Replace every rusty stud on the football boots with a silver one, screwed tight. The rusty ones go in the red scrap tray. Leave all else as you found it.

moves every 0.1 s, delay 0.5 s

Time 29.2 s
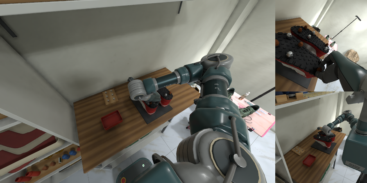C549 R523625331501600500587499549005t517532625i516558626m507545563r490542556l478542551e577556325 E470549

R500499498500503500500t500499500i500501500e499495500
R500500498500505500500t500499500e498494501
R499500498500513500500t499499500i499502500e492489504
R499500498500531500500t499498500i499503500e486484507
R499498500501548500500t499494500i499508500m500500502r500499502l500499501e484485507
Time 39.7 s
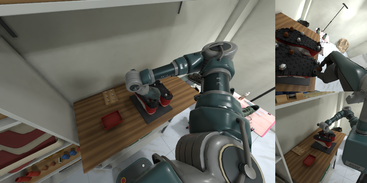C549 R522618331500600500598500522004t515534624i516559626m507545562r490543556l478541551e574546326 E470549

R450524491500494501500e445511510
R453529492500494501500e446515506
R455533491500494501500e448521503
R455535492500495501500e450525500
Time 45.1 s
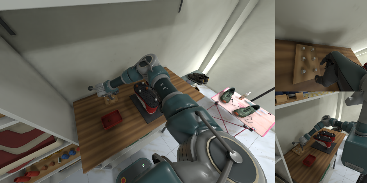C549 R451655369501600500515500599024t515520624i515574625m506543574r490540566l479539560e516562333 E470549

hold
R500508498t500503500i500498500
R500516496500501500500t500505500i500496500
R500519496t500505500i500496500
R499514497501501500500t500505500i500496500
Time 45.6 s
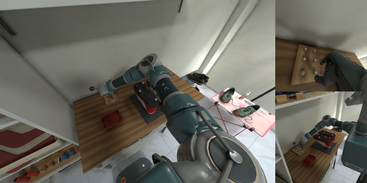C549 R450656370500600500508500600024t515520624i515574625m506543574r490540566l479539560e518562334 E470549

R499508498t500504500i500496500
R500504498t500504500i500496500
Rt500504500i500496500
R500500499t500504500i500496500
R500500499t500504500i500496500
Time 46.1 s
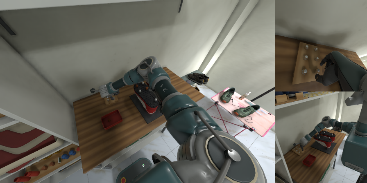C549 R451661370500600499509501600018t515524624i515571625m506543574r490540566l479539560e517566333 E470549

Rt499505500i500496500
Rt500505500i500495500
R500499499t500506500i500495500
R500494499t500503499i500498499
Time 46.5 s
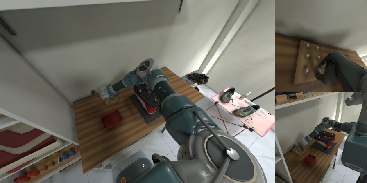C549 R450663370500600500509500600011t516529625i515567625m506543574r490540566l479539560e516567333 E470549

R500488500t500507497i501494498m500500499r500500499l500500499
R500489503t501511496i502490497m500500497r500500497l500500497
R501496506t501512496i502489496l501500497
R500505505m500500497r500500497
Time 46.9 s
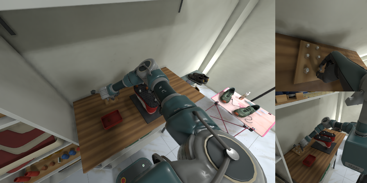C549 R450663370500600500509500600005t515533625i515562626m506543574r490540566l479539560e516567333 E470549

R500510502m500500497r500500497l501501497
R499511499m500500497
R500509498m500500497r500500497l500500498
Ri501490497m500500497r500501497l500500498
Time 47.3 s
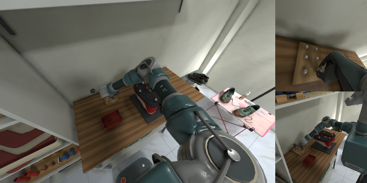C549 R451660370500600500509500600003t515534624i516561625m506543573r490540565l479539558e517565333 E470549

hold
Rt502512497m500500497r500501498l500501498
hold
hold
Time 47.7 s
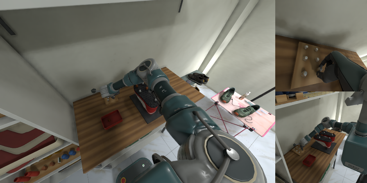C549 R451663372500600500509500600003t515534624i516561625m506543569r490540561l479540555e516567333 E470549

R501496499i502489497m500501498r499501499l500501499
R501485498500501500500
R504470497500504500500
R509458493500507500500t501511496r500501499
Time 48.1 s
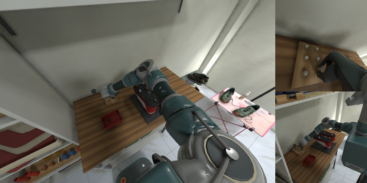C549 R450663372500600500509500600003t514535624i516561625m506544566r490541558l479540553e516568333 E470549

R518453489500511500500
R526454484500514500500
R533458481500515499500
R536461478500515499500
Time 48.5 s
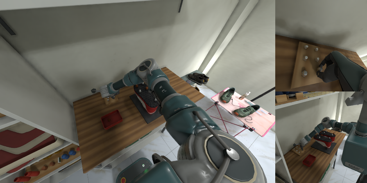C549 R451661372500600500510500600003t515535624i516561625m506544563r490542557l478541551e517566333 E470549

R538462477499515499500
R538462477499515499500
R539463477500515499500e530478497
R540465477500516499500e530478495
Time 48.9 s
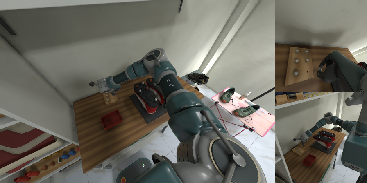C549 R457644368499600500523500597003t515535624i516561625m506545563r490542556l478541551e524555335 E470549

R543470475500516499500e533483494
R545477474499515499500
R548484472499515500500
R549491472500516500500
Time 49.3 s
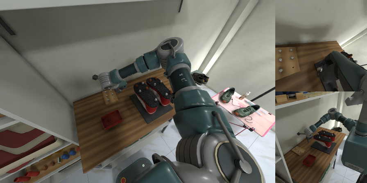C549 R472628360499600500543500590003t515535624i516561625m506545563r490542556l478541551e537546335 E470549

R550497471500516499500
R549500471499515499500
R546501473499515499500
R541501476500515499500
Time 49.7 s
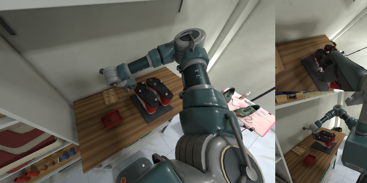C549 R489616350499600501561500579003t515535624i516561625m506545563r490542556l478541551e550539333 E470549

R531501481500513499500
R521501486499510499500e517503492
R511501492499506499500e509500495
hold
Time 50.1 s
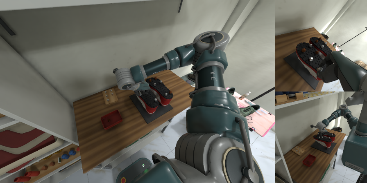C549 R508614339499600501576500565003t515535624i516561625m506545563r490542556l478541551e566540329 E470549

hold
hold
hold
R499509498
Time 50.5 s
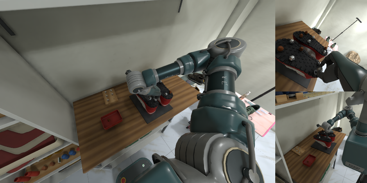C549 R521615332499600500586500550003t515535624i516561625m506545563r490542556l478541551e576543325 E470549

R498517498
R497518498
R498513498
R499508498
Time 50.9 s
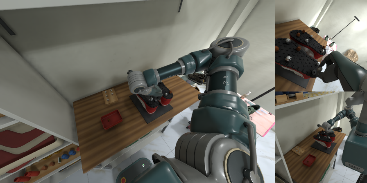C549 R522615331500600500588500548003t515535624i516561625m506545563r490542556l478541551e577542324 E470549

R499506498
R499504499
R499503499501502500500
R500501499501512500500
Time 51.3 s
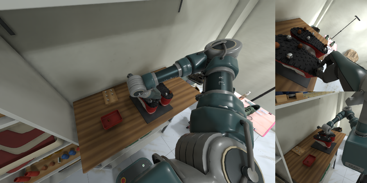C549 R522620331500600500588500548003t515535624i516561625m506545563r490542556l478541551e575544325 E470549

R499500499500524501500
R499500499500540501500e490502505
R499500498500552500500
R499500498500558500500
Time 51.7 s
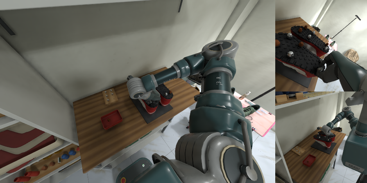C549 R522623331500600500588500548003t514535624i516561625m506545563r490542556l478541551e574546326 E470549

R499500498500559500500
R499500498500559501500e511506495
R499500498500559501500
R499500498500559501500
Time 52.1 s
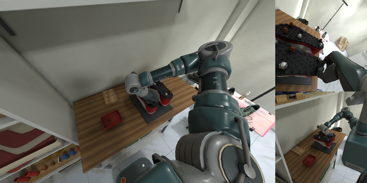C549 R522624331500600500600500510003t514535624i516561625m506545563r490542556l478541551e571547328 E470549

R499500498500559500500
R499500498500559500500e533505480
R499500498501559500500
R499500497501559501500
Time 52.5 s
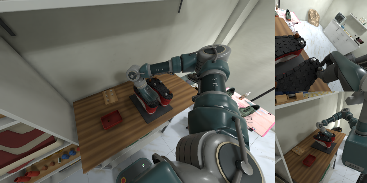C549 R522624331501600500581500441003t515535624i516561625m506545563r490542556l478541551e572550327 E470549

R499500497501559501500
R499499498501559500500
R499499498500559500500
R499499498501559500500
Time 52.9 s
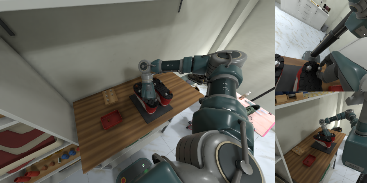C549 R521623331501600499501499400004t515534624i516560625m506545563r490542556l478541551e582552321 E470549

R500499498501558500500
R499499498501553500500e524510457
R499499498501549500500t504513496i501492497r500501500
R498498498501538500500
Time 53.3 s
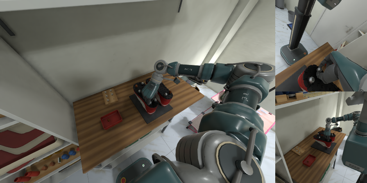C549 R521623331501600500427500431004t515533624i516559625m506545563r490542556l478541551e598555308 E470549

R498498498502521501500
R498498498
R498498498501500500500
hold
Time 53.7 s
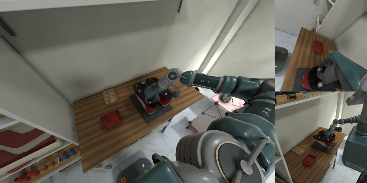C549 R521623332500600499400500502004t513533624i516559625m506545563r490543556l478541551e610559291 E470549

hold
R499498498501498499500t503511497i500493498
R499498498501497499500t501504499i500497499
R498498498501495499500t500499500i501500500
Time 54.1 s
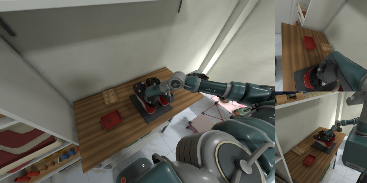C549 R521623331499600499404499529004t514533624i516559625m506545563r490543556l478541551e613560284 E470549

R498499498501490500500t500499500i500501500
R499499498500476500500t500499500i500502500
R500500499500462500500t501499500i500503500
R499500500500452500500t500496500i500504500
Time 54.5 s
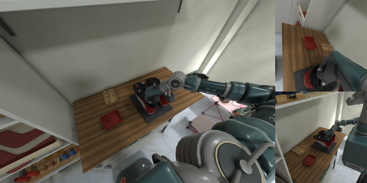C549 R521623331499600499404500528004t514533624i516560625m506545563r490543556l478541551e613560284 E470549

R499500500500447500500i500502500
R499500499500445500500
R499500499500444500500t501499499i500501500m500499504r500499502l500499502
R500500499500444500500t501499500i499502501m500499506r500498506l500498505
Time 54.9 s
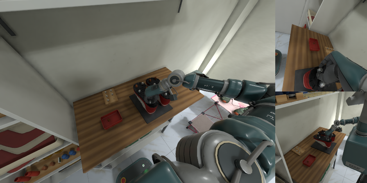C549 R521623331500600500400500506008t513530625i516561625m506545563r490543556l478541551e612560287 E470549

R500500498500445499500t501500500m500500506r500499504l500499504
R500500498500445499500i499502500m500500504r500497504
R500500498500445499500m500501504r500498504l501500502e460483530
R501500499500444499500m500500502
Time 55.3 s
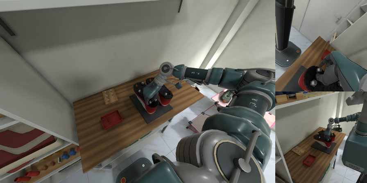C549 R521623331500600500421500438013t513526625i516564625m506544563r490543556l478541551e603557302 E470549

R501499500501444499500m500500502
R501500498500445499500m500500502r500501502l500500502
R502500499501445499500e477494512
R502500499501445499500m500500502
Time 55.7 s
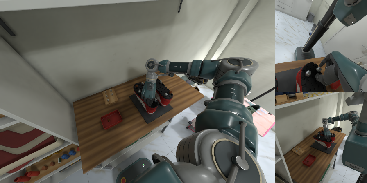C549 R521623331499600500486500401014t514526624i515567625m507544570r490540562l478540556e590556316 E470549

R501500499501445499500l500500501
R500500498500460499500
R500500498500481499500
hold
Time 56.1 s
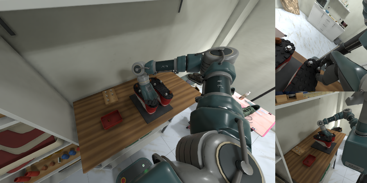C549 R522623331499600499559500419014t514526624i515568625m507544573r490540565l479540558e577550325 E470549

hold
R499499499
hold
hold
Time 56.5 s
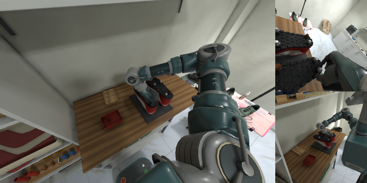C549 R522623331500600500596500471014t514526624i515568625m507543574r490540566l478540559e571549328 E470549

hold
R499499498
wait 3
R500500499500495500500t501504500i500497500
R500500499500491500500t500505500i500496500
R500500499500491500500t500505500i500495500
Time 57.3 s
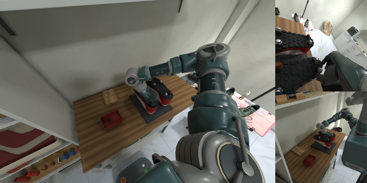C549 R522623331500600500596500472014t514526624i515568625m507543574r490540566l478540559e571549328 E470549

R500500499501494500500t500504500i500495500
R500500499501498500500t500504500i500495500
R500500498500502500500t501500500i500495500e499497500
R500500498500506500500t500503499i500497499
R499500499500509500500t501509497i501492497m500500498r500500498l501500499
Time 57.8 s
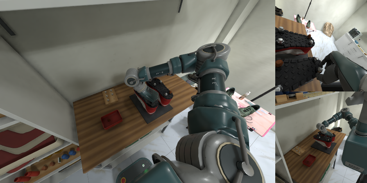C549 R522623331500600500597500478010t515529624i515565625m507543574r490540566l478540559e571549328 E470549

R499500499500517500500t501516495i502487495m500500497r500500497l501500497
R499499499500526500500t502517494i503485494m500500497r500500497
R499499499500538500500m500500497r500500497l501500498
R499500499501546500500t503516495m500500497r500500497l500500498
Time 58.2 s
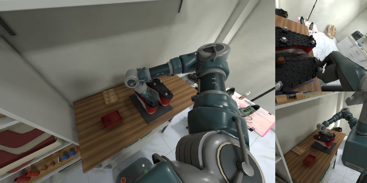C549 R522624331500600500598500481005t515532625i515561626m507544574r490540566l478540559e571548328 E470549

R499499499501550500500m500500497r500500497l500500498
R499499499500551501500t503515495m500500497r500500497l500500498e523503488
R500500499500551501500
R500500499500551500500m500500497r500501497l500501498
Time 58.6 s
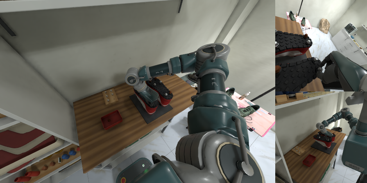C549 R522624331500600500592500460003t514534624i516560625m507544572r490540563l479540557e571549328 E470549

R500500499501551500500
R500500499501552500500t503515495m500500497l500501498
R500500499501552500500m500501498r499501499
R500500499500551500500
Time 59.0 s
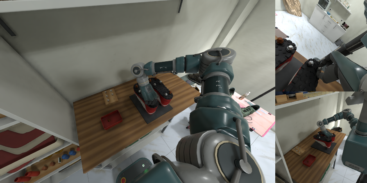C549 R522624331500600500546500411003t514534624i517560625m507544568r490540560l479540554e577551325 E470549

R500500499500551500500
R500500499501551500500t503515495m500500499r500502499l500501499
R500500499501552500500
R500500499501548501500
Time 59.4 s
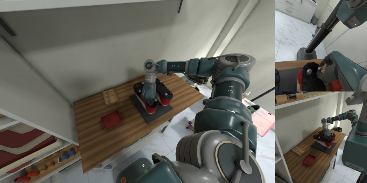C549 R522624331501600500476500403003t514534624i517560625m507544565r490541557l478541552e589554317 E470549

R500500499500531501500
R500500499500513500500
R499500499
hold
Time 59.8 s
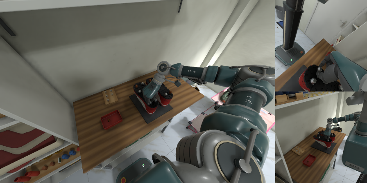C549 R522624332501600500418500442003t515534624i517560625m507545563r490542556l478541551e602557303 E470549

hold
R500500498500499500500t502508498i501492498
R500500498500497500500t500499500i500499500
R499500499500495500500i500501500
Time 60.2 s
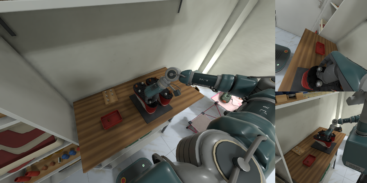C549 R522624332500600499401500485003t515534624i517560625m507545562r490543556l478542551e609559293 E470549

R499500499500491500500t500498500i500501500
R499500499500475500500t500498500i500502500
R499500498500457500500t500498500i500503500
R498499499500447500500t500497500i500504500
R498499499500445500500i500502500
